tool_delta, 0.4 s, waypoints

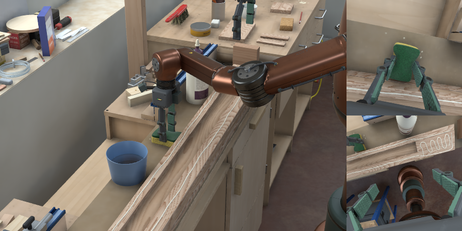R 225 763 1841, 0 100 0, 39 0 92, 138. L -40 1063 1682, 0 100 0, 47 0 89, 48. Camera 2021, -1 51 86, 100 2 0

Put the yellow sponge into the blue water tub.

R500500500 L499502503499500501499
